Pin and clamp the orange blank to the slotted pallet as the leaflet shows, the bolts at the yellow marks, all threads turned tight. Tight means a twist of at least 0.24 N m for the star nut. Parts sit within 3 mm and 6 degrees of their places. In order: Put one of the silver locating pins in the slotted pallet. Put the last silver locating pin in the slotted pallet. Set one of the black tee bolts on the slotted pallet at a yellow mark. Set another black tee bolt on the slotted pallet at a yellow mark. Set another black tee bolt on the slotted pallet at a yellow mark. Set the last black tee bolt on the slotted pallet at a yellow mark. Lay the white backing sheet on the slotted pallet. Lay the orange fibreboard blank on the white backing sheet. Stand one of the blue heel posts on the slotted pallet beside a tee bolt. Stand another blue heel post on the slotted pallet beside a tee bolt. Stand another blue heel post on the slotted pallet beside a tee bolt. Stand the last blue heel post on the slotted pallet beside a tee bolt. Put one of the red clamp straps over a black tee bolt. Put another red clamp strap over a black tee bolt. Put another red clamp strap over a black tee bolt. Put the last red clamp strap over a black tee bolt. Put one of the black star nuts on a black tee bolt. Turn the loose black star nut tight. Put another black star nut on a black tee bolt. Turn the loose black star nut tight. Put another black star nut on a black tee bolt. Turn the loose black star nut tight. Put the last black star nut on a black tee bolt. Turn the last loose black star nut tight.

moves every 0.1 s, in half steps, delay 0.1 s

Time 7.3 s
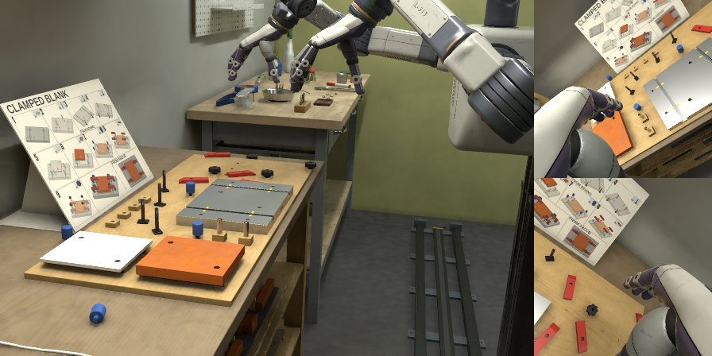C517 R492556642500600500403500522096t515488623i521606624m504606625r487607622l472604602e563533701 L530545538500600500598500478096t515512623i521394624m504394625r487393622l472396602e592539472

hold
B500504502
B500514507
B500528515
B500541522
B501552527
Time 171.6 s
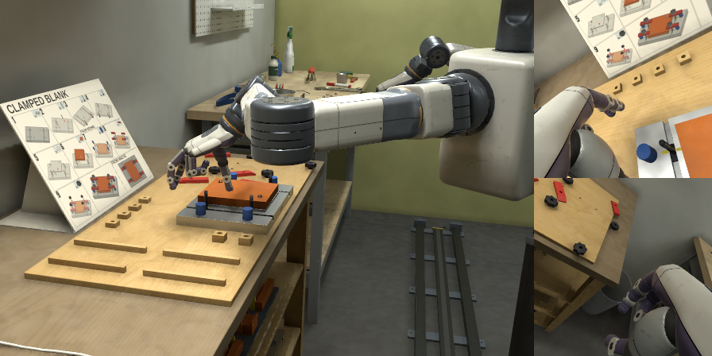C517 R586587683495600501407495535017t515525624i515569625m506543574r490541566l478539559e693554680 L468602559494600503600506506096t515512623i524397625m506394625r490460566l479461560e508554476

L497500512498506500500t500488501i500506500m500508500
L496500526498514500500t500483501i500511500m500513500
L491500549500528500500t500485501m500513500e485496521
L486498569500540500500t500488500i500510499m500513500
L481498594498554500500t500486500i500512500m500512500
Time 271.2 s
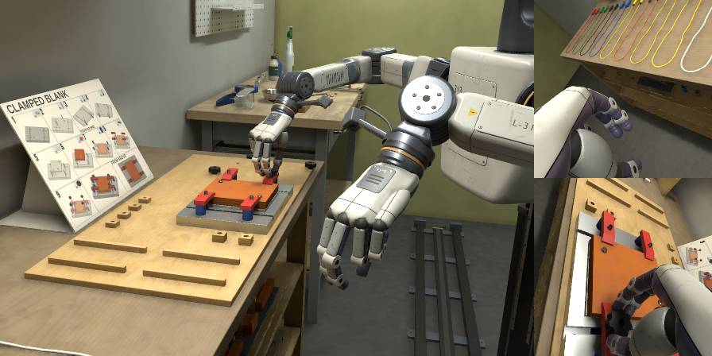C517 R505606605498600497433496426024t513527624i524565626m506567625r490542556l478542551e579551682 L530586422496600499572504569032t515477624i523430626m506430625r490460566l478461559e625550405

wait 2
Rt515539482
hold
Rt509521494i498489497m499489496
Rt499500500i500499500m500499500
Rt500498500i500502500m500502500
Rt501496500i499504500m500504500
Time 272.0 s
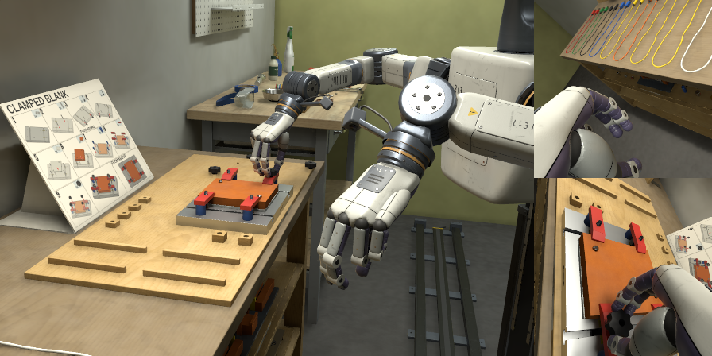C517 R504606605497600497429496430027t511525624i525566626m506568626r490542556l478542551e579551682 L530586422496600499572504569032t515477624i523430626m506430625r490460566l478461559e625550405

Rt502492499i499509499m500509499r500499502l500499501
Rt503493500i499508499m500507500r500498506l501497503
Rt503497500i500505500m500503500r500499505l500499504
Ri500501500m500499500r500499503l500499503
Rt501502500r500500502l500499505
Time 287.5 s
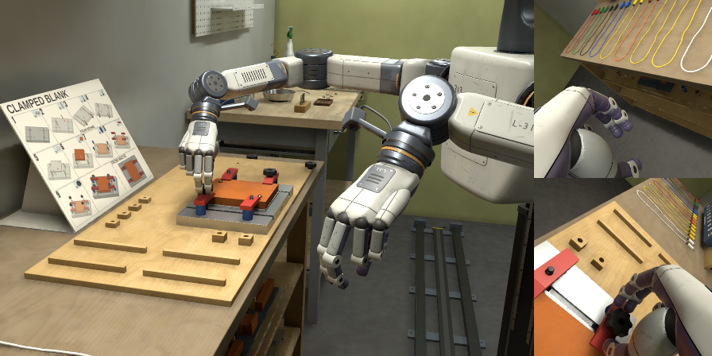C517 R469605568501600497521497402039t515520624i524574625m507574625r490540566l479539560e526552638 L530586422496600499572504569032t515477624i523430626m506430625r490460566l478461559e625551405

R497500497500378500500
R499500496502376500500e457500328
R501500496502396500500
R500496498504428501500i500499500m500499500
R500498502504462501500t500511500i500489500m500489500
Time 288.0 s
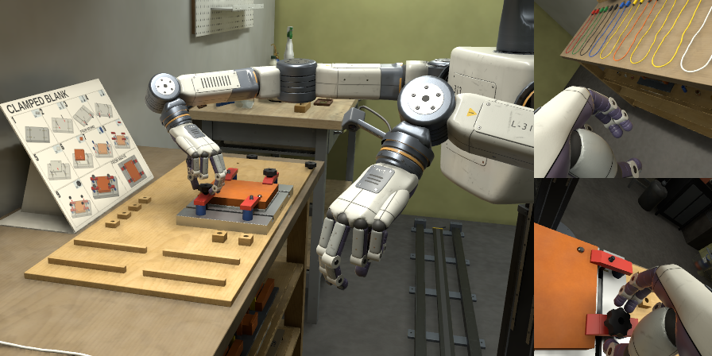C517 R469605567503600497588495453039t515520624i524574625m507574625r490540566l479539560e518553604 L529586422496600499572504569032t515477624i523430626m506430625r490460566l478461559e625551405

R499498504504484501500t501510499i499495499m500495499r500501499l500500499
R500500502t500503500i500496500m500496500r500501500l501500500
Rt501506499i499496499m499497499
Rt502522494i498486497m499488496r500500498l500501498
Rt504537485i497480493m499481492r500500497l500500497
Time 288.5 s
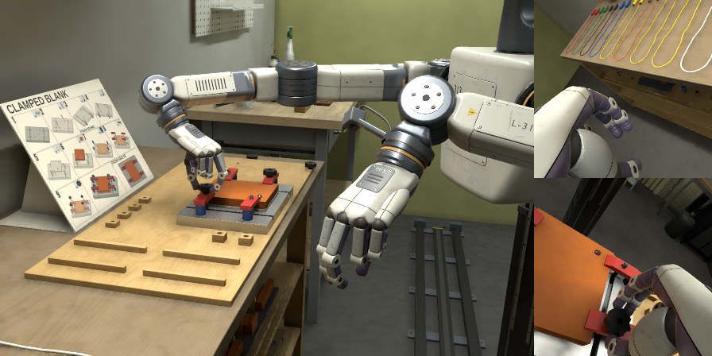C517 R469605567504600498593496463029t515525624i524568625m506568625r490541565l479539560e518553600 L529586422496600499572504569032t515477624i523430626m506430625r490460566l478461559e625551405

Rt505540482i497479493m499481492
Rt505540482i497478493m499481492r500500497l501501498
Rt504533487i498482494m500484494r500500497l501501498
Rt503528490i498483495m501487495l501501498
Rt503526490r500500497l500500498
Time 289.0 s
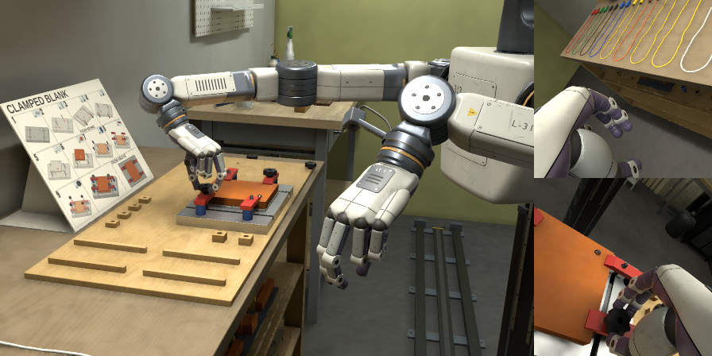C517 R469605568503600499593496463025t515527624i523568625m505566625r490541561l479540555e518553600 L530586422496600499572504569032t515477624i523430626m506430625r490460566l478461559e625551405

R500500502500512500500t503524492i498485496m500488496l500500498
R498502502500550500500t502523493i499486496m500489496r500501497l500500498
R499502504500592500500t503524492l500501498e515496643
R501500506500616500500t503526491i498485495m499487495l500501498 Le498496500
R501500504498624500500t504529489i497484495m499486494r499501499
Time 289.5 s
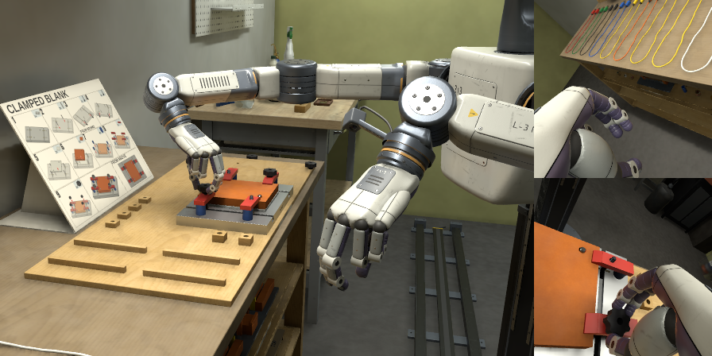C517 R469605568502600499562498422025t514526624i525567625m506567625r491541557l479541552e520552622 L530586422496600499572504569032t515477624i523430626m506430625r490460566l478461559e625551405

R502500502498624502500t505533487i497482494m499484493r499501499l500501499
R502500500498620502500t506536485i497480493m500483493
R502500500498606502500t506537484r500501499e549472589
R502500500498590502500t506536485i496480493
R502500500498580502500t506534487i496481494m499484494e527446535
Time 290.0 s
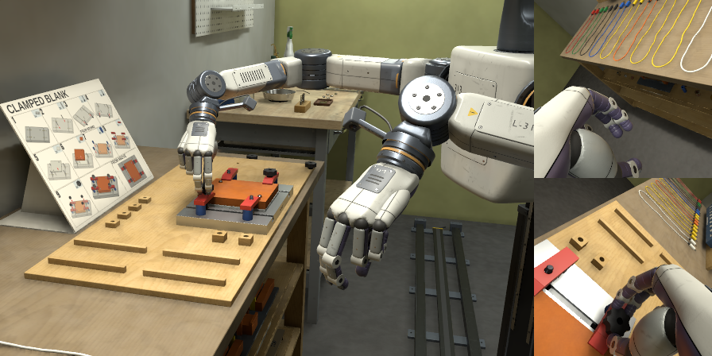C517 R469605568500600498479498402024t513527624i526567625m507566625r490542556l478542551e532546648 L530586422496600499572504569032t515477624i523430626m506430625r490460566l478461559e625551405

R502500500498574502500t506532487i496482494m499485494
R502500500498568502500t506530489i496483495m499486495
R504500499500566500500t505522493i497487496m500490496r500501499l500500499
R502502498500564498500t505518495i497489497m500492497e499488496
R502502498500572498500t504521494i498487497m500491497e493514494
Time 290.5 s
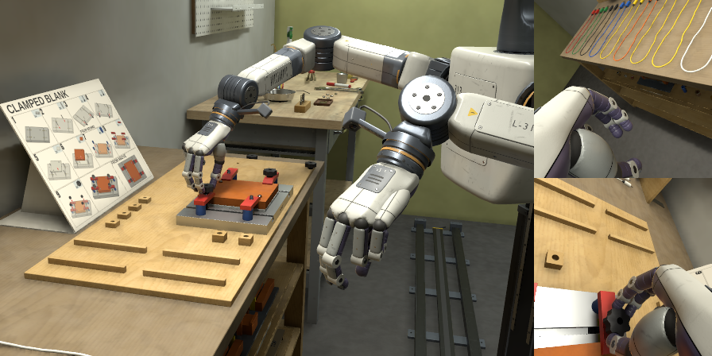C517 R470605568498600498423497437026t515526624i524567626m506566625r490543555l478542550e535536650 L530586422496600499572504569032t515477624i523430626m506430625r490460566l478461559e625551405

R500502500500582500500t504524492i498486496m500489496
R500502500500590500500t504530489i498483494m500487495r500500501l500500501
R500502498500604500500t504532487i497481493m500486494
R501502496502616500500t505535486i496480493m499484494e453490409
R501500496502624500500t506536485m499484493
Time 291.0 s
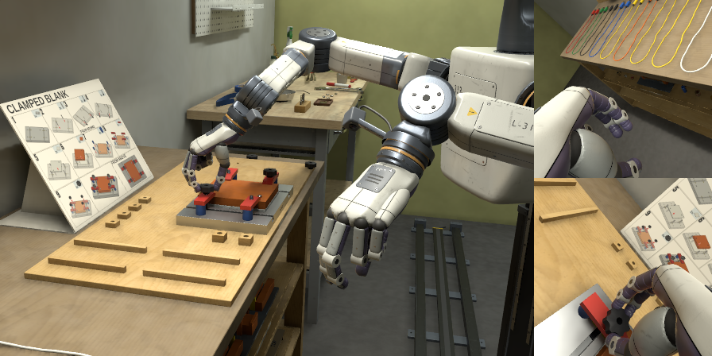C517 R470605568497600499400497504025t514527624i525567625m506566625r490543556l478542551e528537639 L530586422496600499572504569032t515477624i523430626m506430625r490460566l478461559e625551405

R498500498502626498500i496480493l501500500
R498500498500626498500t506535485e461512382
R500500498502626498500t506533487i498481494m500486495
R502502498503626497500t505531488i498482494m501487495e479504383
R503502497501620496500t505530488e491486387
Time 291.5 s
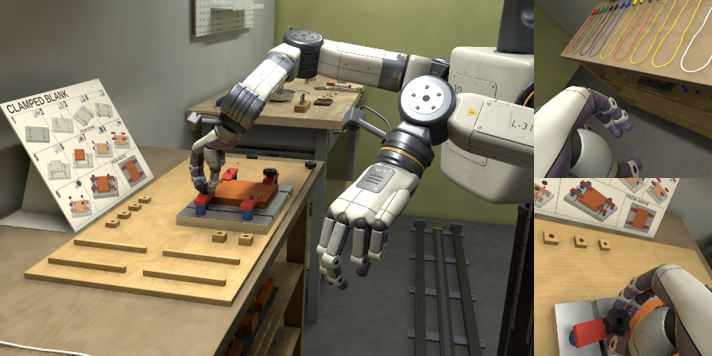C517 R470605568498600503467497594025t514527624i524567625m505566625r490543556l478542551e519539612 L530586422496600499572504569032t515477624i523430626m506430625r490460566l478461559e625551405

R501500496500592498500t505528489i497483494m500488495e498482411
R501500496500558498500t503521493i498487496m500491496e500494445
R500500500500526498500t501508498i499496499m500497499
Rt500499500i500501500m500501500
R500500500500502500500t500497500i500503500m500503500
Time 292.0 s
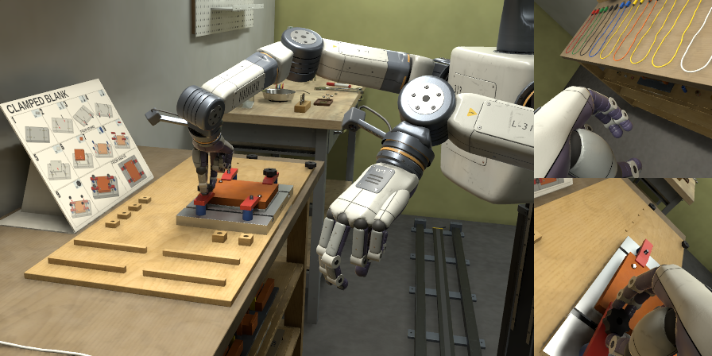C517 R470605567500600504513496599027t514525624i524568625m506567625r490543556l478542551e519537599 L529586422496600499572504569032t515477624i523430626m506430625r490460566l478461559e625551405

R500500498t500496500i500505500m500505500
Rt500494500i500507500m500508500r500498503l501498502
Rt501495500i500505500m500506500r500499503l500499503
Rt501498500i500502500m500502500r500498506l501498505
R500500500500492500500i499499500r500499503l500499503
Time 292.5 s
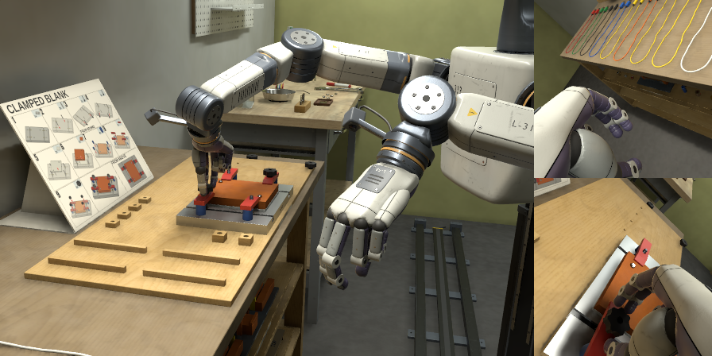C517 R470605567500600504514496599041t515519624i524575626m506575625r490542559l478541553e519537599 L530586422496600499572504569032t515477624i523430626m506430625r490460566l478461559e625551405

R500500500500452500500l501498503e504474528
R500500502500406500500r500500502l500499503
R502498502500380500500e516450584
R503500503500376500500
R502500502500376500500r500500502l500500502e526468602
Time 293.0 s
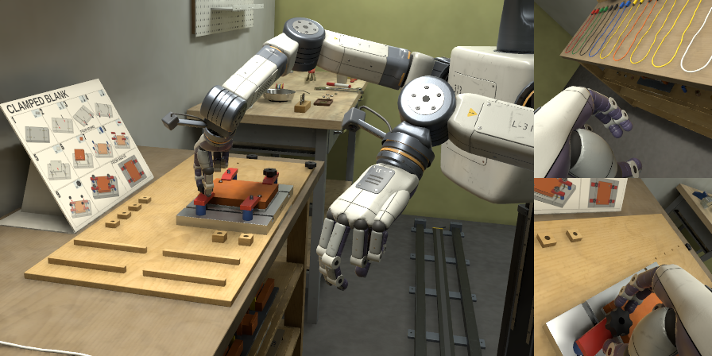C517 R469605567498600503451496587039t515519624i523574626m506574625r490541563l479539558e522529614 L530586422496600499572504569032t515477624i523430626m506430625r490460566l478461559e625551405

R502500500498378500500
R502498502498380500500e537492609
R502500502498382500500r500499501e539522616
R499498504498390502500
R499500504498402502500r500499501
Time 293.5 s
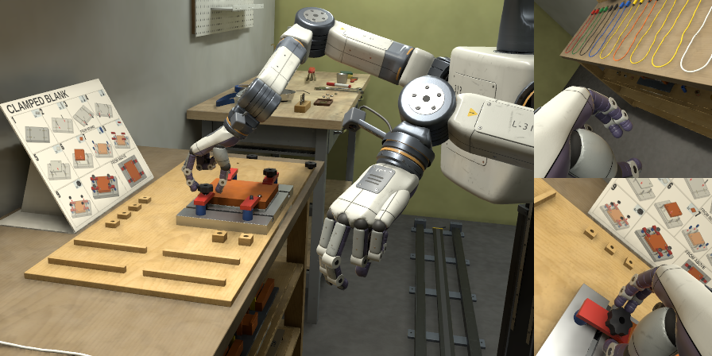C517 R470605567497600501400497500039t515519624i523574626m506574625r490541565l478539560e531529640 L530586422496600499572504569032t515477624i523430626m506430625r490460566l478461559e625551405

R497500503498412500500
R498500502500422500500
R495498503498432500500
R493498503498438500500
R494500501498436502500e500552516
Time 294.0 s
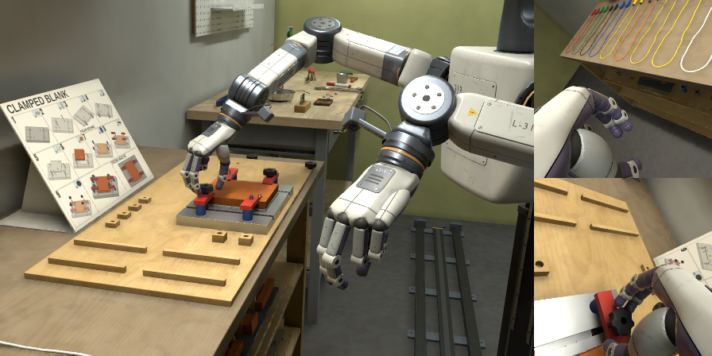C517 R470605568498600498424497435039t515519624i523574626m506574625r490540566l478539560e535533649 L530586422496600499572504569032t515477624i523430626m506430625r490460566l478461559e625551405

R498502500498434502500e495580513
R497502503500430500500e489592502
R497500503500428500500e485586486 Le500498500
R498500502500414500500e474588459
R498500500500398500500
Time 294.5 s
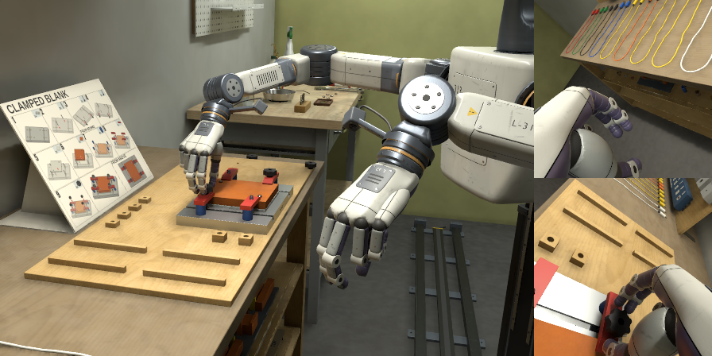C517 R469605568499600497474497403039t515519624i523574626m506574625r490540566l478539560e532554647 L530586422496600499572504569032t515477624i523430626m506430625r490460566l478461559e625550405

R498502500500384500500
R497502497500376500500
R497500495502374500500e444488342
R497498493502374500500
R499494496502394500500
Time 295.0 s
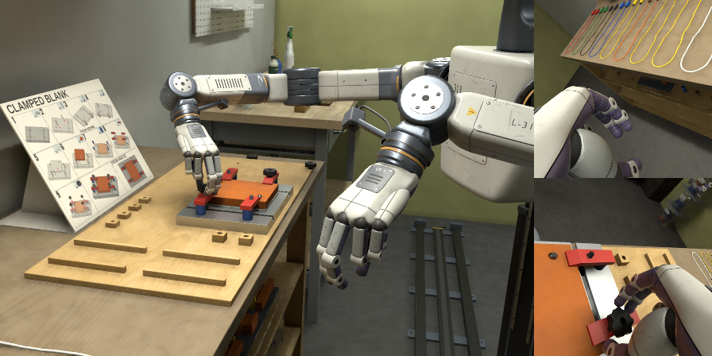C517 R469606568503600497577496436039t515519624i523574626m506574625r490540566l478539560e519557615 L529586422496600499572504569032t515477624i523430626m506430625r490460566l478461559e625550405

R501496496502428500500i500498500m500499500e488474380
R500496502504462501500t500511501i500490500m500490500
R497496503505484503500t501511499i500494499m500495499r500500499l500501499
Rt500504500i500495500m500496500r499500500
Rt500505499i500496499m500498499
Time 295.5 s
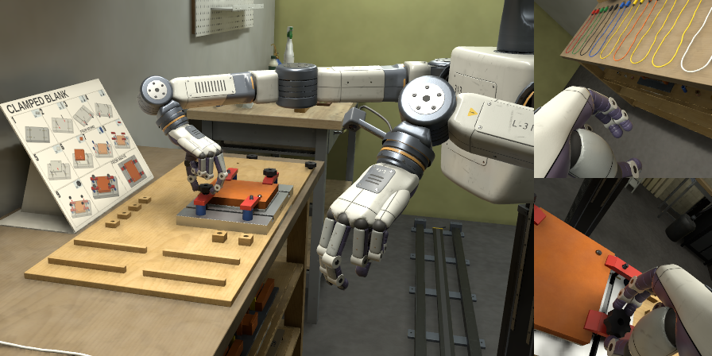C517 R469606567504600498594496466028t515525625i524569626m506568625r490540566l478539559e518554598 L530586422496600499572504569032t515477624i523430626m506430625r490460566l478461559e625550405

Rt501520494i499487497m500489497r500501498l501500499
R500498500t504536486i498480494m500483493r500500497l501500497
Rt505542481i497478492m499481492
Rr500500497
Ri496478492m499480492r500500497l500500498
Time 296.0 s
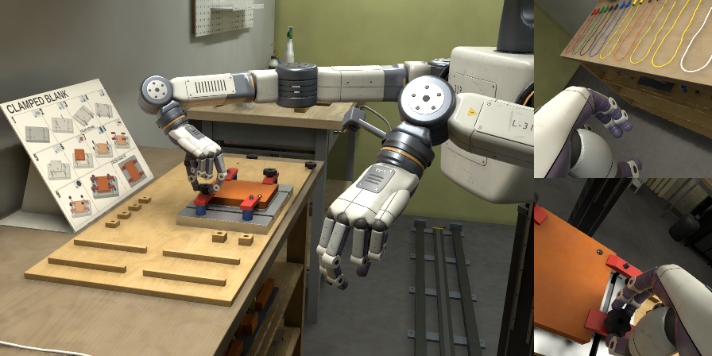C517 R469606567503600499594497466024t515527624i525567625m506566625r490540563l479540556e518554598 L529586422496600499572504569032t515477624i523430626m506430625r490460566l478461559e625550405

Rt506539482m500481492l501501498
Rt505536485i497479493m500483493r500500497l500501498
Rt505533487i497482494m500485494l500501498
Rt504530489i497483495m500486495r500501497l500500498
R500500502500512500500t504526491i497485495m501488495l500501498
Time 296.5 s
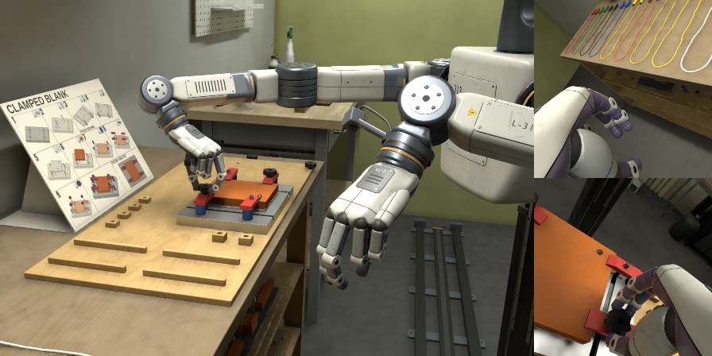C517 R469605567503600499594497466025t515527624i524567626m505566625r490540558l478541553e518554598 L530586422496600499572504569032t515477624i523430626m506430625r490460566l478461559e625550405

R500500502500552500500t503524492i498486496m500489496l500501498
R500500502500592500500t503523493i498486496m500490496r500501499e513504642
R501500504498616500500t503522493i498487496
R503500505498624500500r500501499e546500668
R503498503498624502500t503523493r499501499
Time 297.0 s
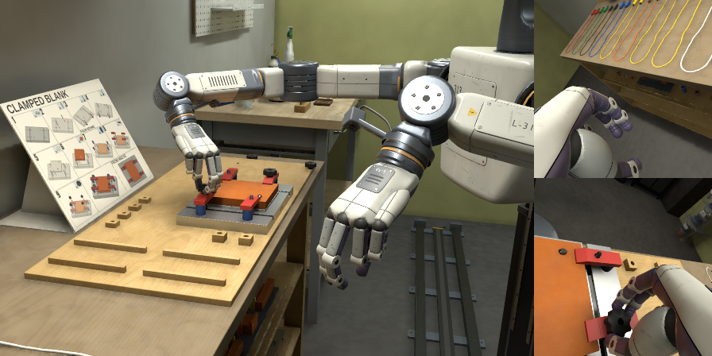C517 R469606568502600498546498411025t515526624i524567626m506566625r490541557l478542551e523554629 L529586422496600499572504569032t515477624i523430626m506430625r490460566l478461559e625550405

R504500501498620502500t504528490i497485495m500488495e556480625
R504500499496608501500t504529490i497484495r500502499
R504498501496592501500e539460564 Le500504500
R502498500498584500500t504530489m500487495
R502500500500578500500
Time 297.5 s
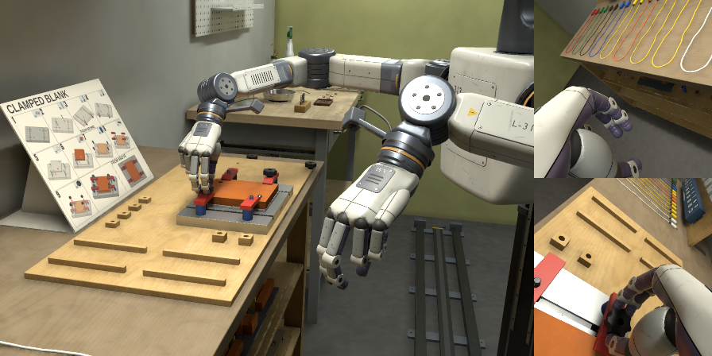C517 R469606568499600497460497408025t515526624i524567625m506566625r490543556l478542551e534547650 L529586422496600499572503569032t515477624i523430626m506430625r490460566l478461559e625551405

R502500498500574502500
R504500499500570502500
R504500499500572500500e499486496
R502500498500576500500t505529490
R502500498500582500500
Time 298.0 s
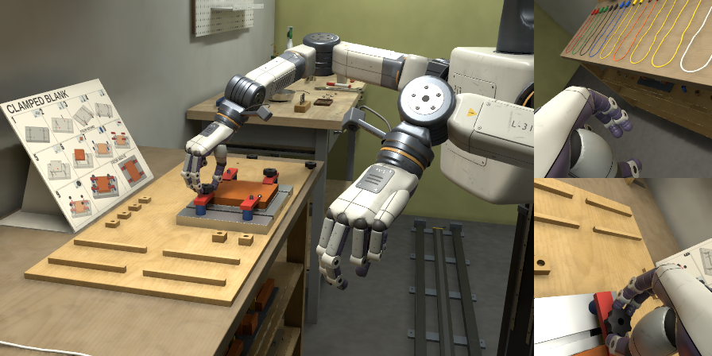C517 R469606568497600498413497451025t514527624i524567626m506566625r490543556l478542551e534541650 L529586422496600499572504569032t515477624i523430626m506430625r490460566l478461559e625551405

R502500498500588500500
R502500498502604498500t505527490m499488495
R501500496502618498500t504527491i497485495e451492409
R501500496502624500500t504526491
R501500496502626500500t504527491e455500383
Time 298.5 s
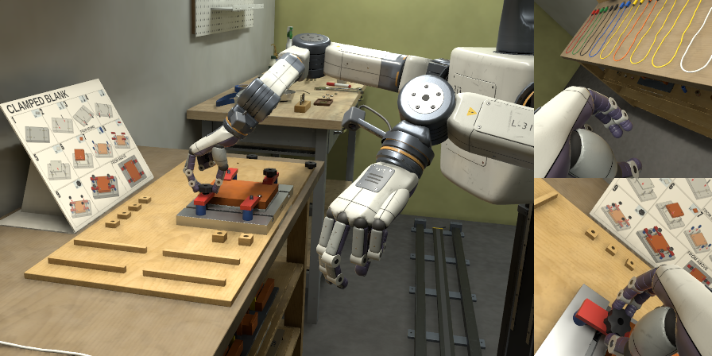C517 R469606567497600500408497539025t516526624i523567626m505566625r490543556l478542551e525541634 L529586422496600499572504569032t515477624i523430626m506430625r490460566l478461559e625551405

R500500498502626500500t504528490i498484495
R500500498502626498500e472500381
R500502498503626497500t503529490i498483495e483476375
R498498498502616498500e492468383
R498498498502586500500e497484415
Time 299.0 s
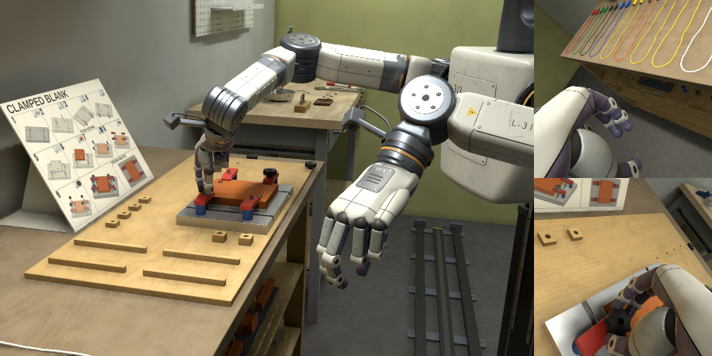C517 R470606567500600503490497599025t516526624i524567626m505566625r490543556l478542551e519538605 L530586422496600499572504569032t515477624i523430626m506430625r490460566l478461559e625551405

R498498498502552500500t502519494i498489497m500492497e501492449
Rt501505499i500497499m500498499
R500498500500508500500t500498500i500501500m500501500
Rt500497500i500504500m500503500
Rt500494500i500506500m500507500r500499501l500500501
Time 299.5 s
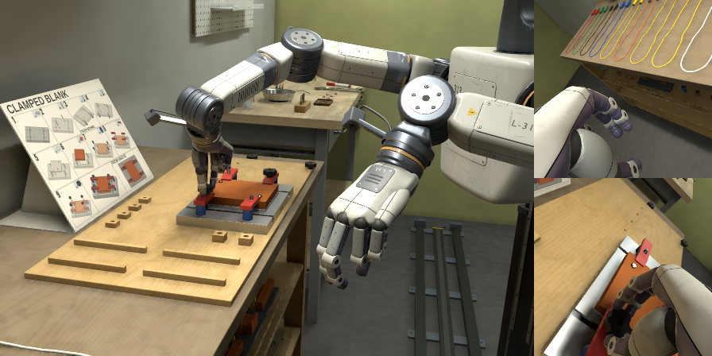C517 R469606567500600504514496599030t515524624i524569626m505568625r490543556l478542551e519537599 L530586422496600499572504569032t515477624i523430626m506430625r490460566l478461559e625551405

Rt500494500i500507500m500508500r500498504l501498503
Rt500496500i500504500m501506501l500499503
Rt500499500i500501500m501501501r500498506l501498505
R500500500500486500500m501499500r500499504
R500500500500446500500l500500503
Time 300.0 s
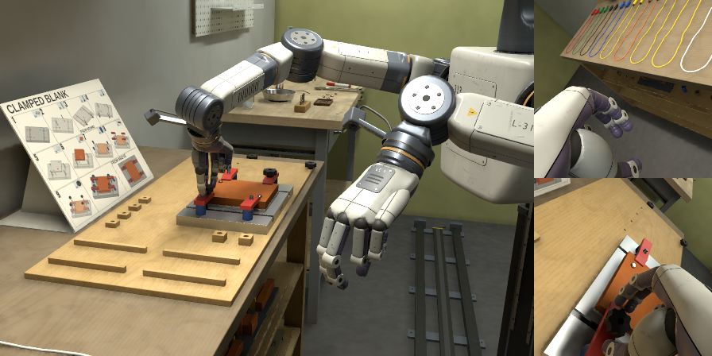C517 R469606567500600504511496599040t515519624i524575626m506574626r490541562l479539556e519537599 L530586422496600499572504569032t515477624i523430626m506430625r490460566l478461559e625551405

R500500500500408500500r500500502l500500502e509460559
R502500500500386500500r500500502l500500502
R503500503500384500500e519460588
R503500503500386500500r500500502
R502500502500386500500l500500501e528482601
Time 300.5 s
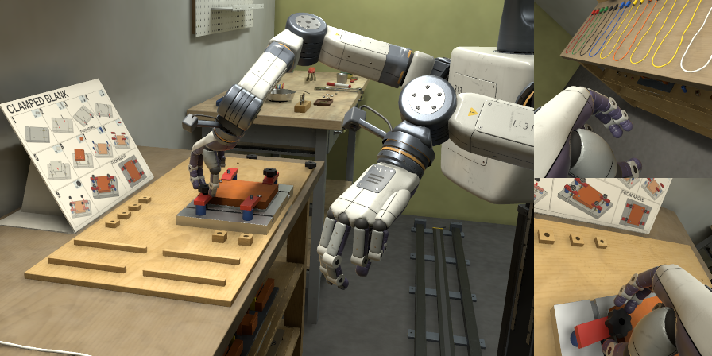C517 R470606567497600503428496569040t515519624i524574626m506574625r490541565l478539559e523528618 L530586422496600499572504569032t515477624i523430626m506430625r490460566l478461559e625551405

R502500502500384500500
R502498502498384500500e540500605
R502498502498386500500
R499498504498394500500e538508578
R497500503498412500500e528500549
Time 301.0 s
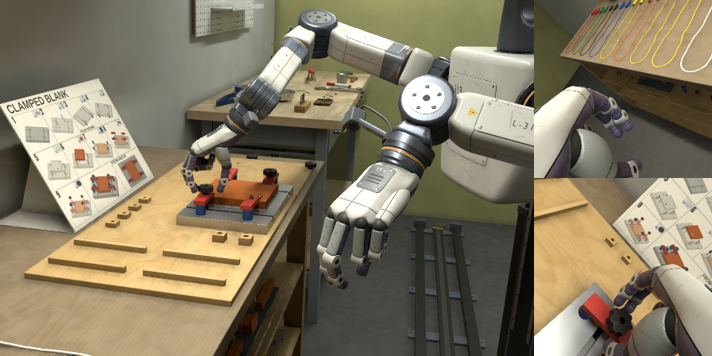C517 R470606567497600500403497476040t515519624i524574626m506574625r490541566l478539560e532528642 L530586422496600499572504569032t515477624i523430626m506430625r490460566l478461559e625551405

R495500503498430500500
R496500501498438500500
R496500501498440502500
R496500501498440502500e502552525
R497500503500440500500e499576524
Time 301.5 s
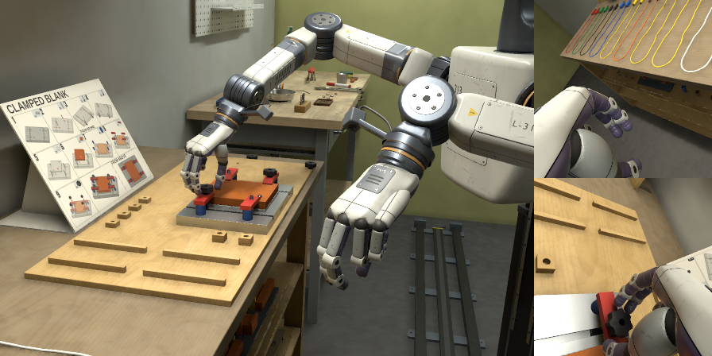C517 R470606567498600498431497427040t515519624i524574626m506574625r490541566l478539560e535532648 L530586422496600499572504569032t515477624i523430626m506430625r490460566l478461559e625551405

R497500503500440500500e495586515
R498500502500432500500e491584502
R500502500500420500500e480586479 Le500498498
R498502500500408500500
R498502500500398500500
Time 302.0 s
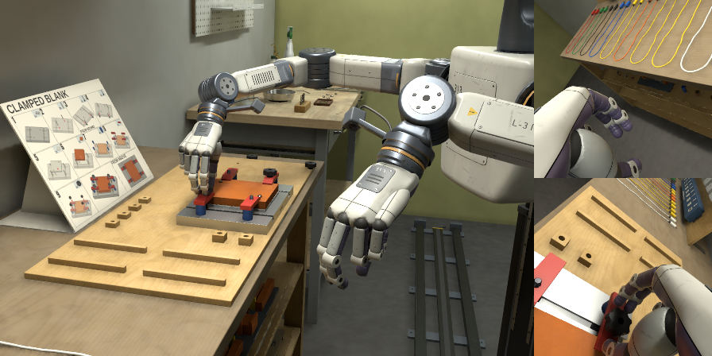C517 R470606568500600497488497401040t515519624i524574626m506574625r490541566l478539560e531553646 L530586422496600499572504569032t515477624i523430626m506430625r490460566l478461559e625551405

R497498497500388500500
R498500498500384500500
R499500496500382500500e453490354
R497500497502384500500
R497496497502390502500
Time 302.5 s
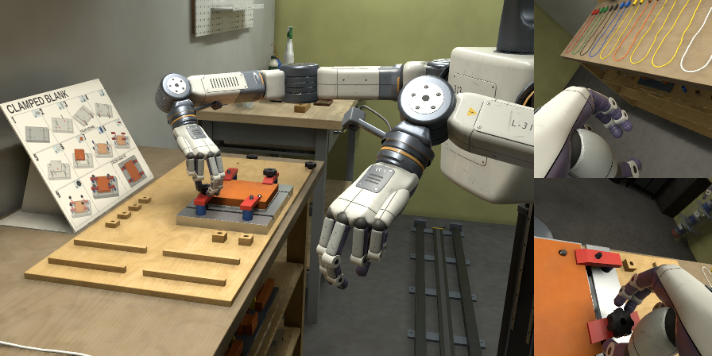C517 R469606568503600496577496436040t515519624i524574626m506574625r490541566l478539560e519555615 L529586422496600499572504569032t515477624i523430626m506430625r490460566l478461559e625551405

R501496496504420501500e489486366
R500496498504454501500e499480416
R500496502504474501500t500503500i500496500m500498500e503474443 Le500498498
R497498503503484503500t500511500i500494500m500490500
R496496501i500494500
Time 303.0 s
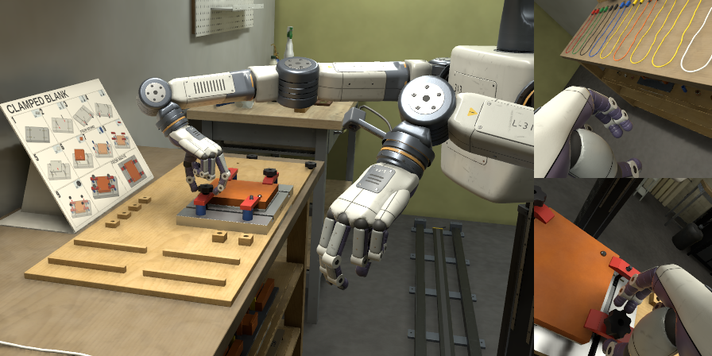C517 R469606567504600498597496474034t515522625i524571626m506571625r490541566l478539560e518551594 L530586422496600499572503569032t515477624i523430626m506430625r490460566l478461559e625550405

Rt499505500i500494500m500495500
Rt500503499i500497499
Rt501520494i498490497m499491496r500500499l501500499
Rt504535486i497484494m499484493r500500497l501500497
Rt504536486i498483495m499483493
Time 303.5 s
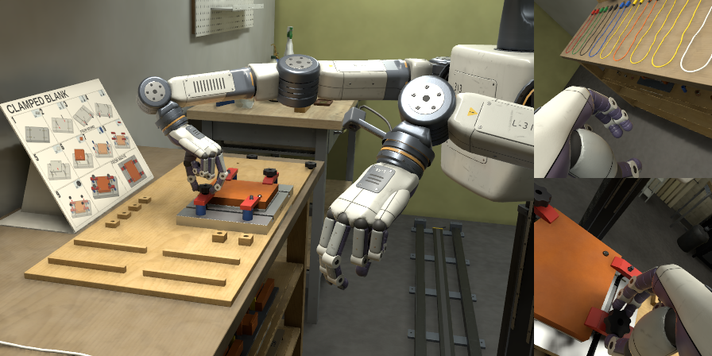C517 R469606567503600499597497475026t515526624i524568625m506567625r490541565l479539559e518551593 L530586422496600499572504569032t515477624i523430626m506430625r490460566l478461559e625550405

Rt503530489i498485496m500486495r500500497
Rm500486494r500500497l500500498
Rt503528490l500500498
Rt503526491i498486496m500487495r500500497l501501498
Rt503525491i498487496r499500497l501501498
Rt502524492m500488496l500501498
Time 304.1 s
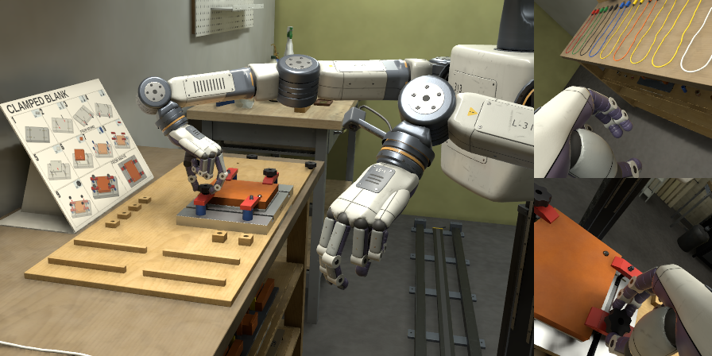C517 R469606567503600499597497475025t515527624i524568625m506567625r491540560l479540555e518551593 L530586422496600499572504569032t515477624i523430626m506430625r490460566l478461559e625550405

R500500502500514500500i498488496r500501497l500500498
R500502502500554500500t502523493i498488497m499489496r500501498l500500498e498476582 Le500502500
R502502502500592500500t503524492m499488495l500501498
R503502505498612498500t503527490i498486496m499486494r499501499e519486670
R502500502496614499500t504530488i498484495m500485494
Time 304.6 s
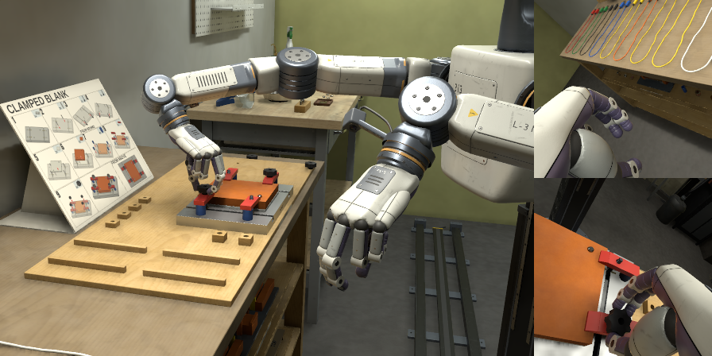C517 R469606568502600499578498437025t515527624i524568625m506567625r490541557l478541551e519546616 L530586422496600499572504569032t515477624i523430626m506430625r490460566l478461559e625551405

R502500502498616502500t504534486i497482494m500483493r500502499
R502500500498616502500i497482494e553466629
R504500501498612502500
R502500500498604502500
R502500498498590502500t504532487i497483495m499484493e534444541
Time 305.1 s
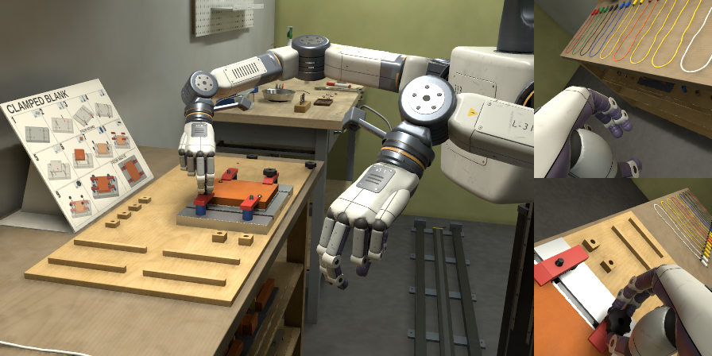C517 R469606568500600498490498400025t515527624i524567625m506567625r490543556l478542551e531539645 L530586422496600499572504569032t515477624i523430626m506430625r490460566l478461559e625551405

R502500498498578500500t504531488i498484495m499484494
R502500498500570500500e514412483
R500500498500562500500t503529489i498485495m500485494
R500500500500552502500e508408448
R502500500500544500500t503528489m500486494e505440460
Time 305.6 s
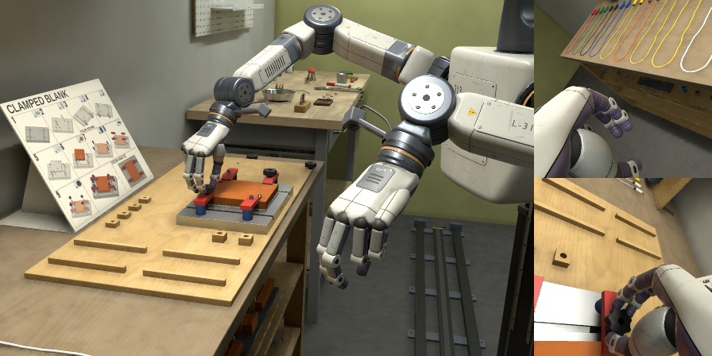C517 R469606568498600498433497425025t515527624i525567625m505567625r490543556l478542551e535518640 L530586422496600499572504569032t515477624i523430626m506430625r490460566l478461559e625551405

R502500500500542500500t503524492i498488496m500488495e501470476
R500500500500544500500t503521493i498489497m500489496e498494491
R500502500500550500500e493518505
R500502498500570500500t503522493e483548511
R498500498500590500500t503527491i498486496m500487495e473564500
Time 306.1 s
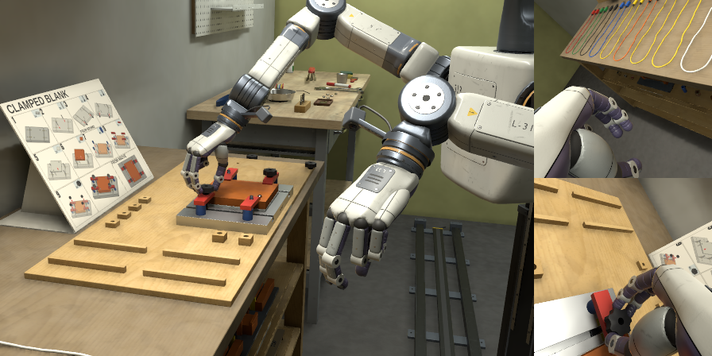C517 R470606568497600499409497458025t515527624i524568625m506567625r490543556l478542551e533519639 L530586422496600499572504569032t515477624i523430626m506430625r490460566l478461559e625551405

R498500498500604500500t503532488i497483495m500484494e463562473
R498500498500612500500t504536485i497481494m500482493
R500500498500616500500
R501500496502612500500t504535485i497482494m500483492e464506397
R501500496502588498500t504534486m499483493
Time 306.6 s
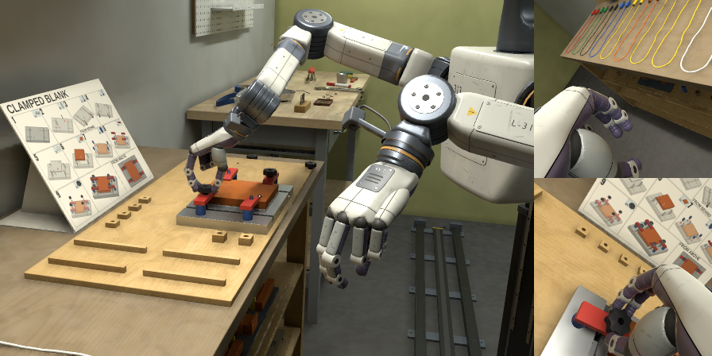C517 R470606567497600501416496555025t515527624i524567625m506567625r490543556l478542551e524528624 L530586422496600499572504569032t515477624i523430626m506430625r490460566l478461559e625551405

R500500498502558498500t503527490i498486496m499487495
R502500500500528498500t501511498i499495499m500495499
R502500500t500499500i500501500m501501500
Rt500497500i500503500m501503500
R500500500500500500500t500496500i500505500m500505500
